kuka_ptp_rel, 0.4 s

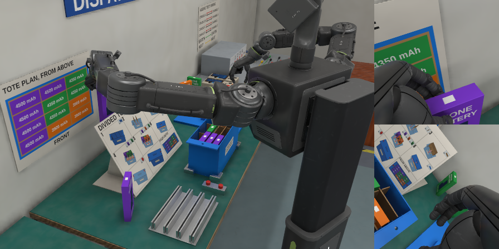R joints 121 65 -121 117 102 -45 -2, 483 -199 303, 0 0 -100, 65 76 0, 36, tips 12 15 105, 20 64 105, 5 64 106, -8 34 55, -18 32 50. L joints 113 65 -113 85 91 -43 56, 635 366 346, 21 -46 -87, -91 -41 0, 17, tips 13 -22 104, 20 -52 105, 5 -52 105, -8 -35 48, -17 -32 45. Torso joints 788. Base. Camera -526 841 839, 71 -53 -47, -59 -80 2

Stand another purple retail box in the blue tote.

R: PTP_REL {A1 0.00, A2 0.04, A3 -0.03, A4 0.07, A5 -0.07, A6 0.03, A7 0.04}
L: PTP_REL {A1 4.32, A2 -9.53, A3 2.51, A4 -0.69, A5 -2.54, A6 -7.30, A7 11.13}
L: GRIP(2.3)
